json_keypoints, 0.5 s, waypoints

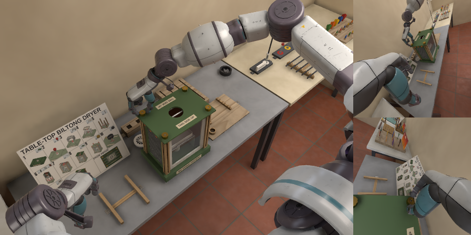R 760 122 300, -1 -1 -100, 50 87 -1, 15, tips 20 32 153, 24 80 155, 9 56 87. L 457 520 439, 0 0 -100, -70 71 0, 77, tips 21 -9 154, 30 -106 155, 6 -107 154. Base. Camera 11 572 1241, 50 -43 -75, -65 -76 0
{"right": {"points": [761.6, 122.9, 420.2, 751.7, 106.7, 300.4, 769.3, 137.1, 300.0], "thumb": [20.1, 32.4, 152.9], "index": [23.7, 79.9, 154.6], "middle": [8.9, 55.7, 87.2]}, "left": {"points": [457.4, 520.1, 559.0, 423.5, 554.6, 439.1, 491.4, 485.8, 439.0], "thumb": [21.2, -9.4, 153.5], "index": [29.8, -106.1, 154.6], "middle": [6.2, -106.7, 154.4]}, "base": [0.0, 0.0, 0.000]}

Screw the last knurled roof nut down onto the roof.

{"right": {"points": [761.8, 123.0, 420.2, 755.7, 113.3, 300.3, 765.7, 130.7, 300.1], "thumb": [4.0, 44.4, 152.1], "index": [40.4, 69.1, 153.9]}, "left": {"points": [457.3, 520.0, 559.0, 423.4, 554.5, 439.0, 491.3, 485.7, 439.0], "thumb": [21.2, -8.9, 153.5], "index": [29.8, -106.0, 154.6], "middle": [6.2, -107.1, 154.5]}}
